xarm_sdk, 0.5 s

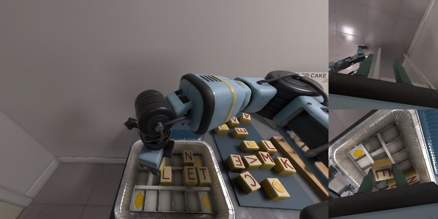R 388 -26 107, 0 -1 -100, 88 -47 0, 43. L 353 382 159, 1 0 -100, 98 -19 1, 50. Base. Head -10 38. Camera 220 -15 454, 77 -14 -62, -18 -98 0
right.set_servo_cartesian([388.1, -25.8, 107.0, 180.0, 0.4, 62.1])
right.set_gripper_position(332)
left.set_servo_cartesian([353.4, 382.3, 158.6, 179.5, 0.2, 78.9])
left.set_gripper_position(385)
base.move(0.0, 0.0, 0.0)
head.move(-10.4, 38.3)

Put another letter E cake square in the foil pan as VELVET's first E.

right.set_servo_cartesian([384.6, -7.9, 95.9, 180.0, 0.1, 78.7])
right.set_gripper_position(326)
left.set_servo_cartesian([353.2, 382.1, 158.5, 179.5, 0.2, 78.9])
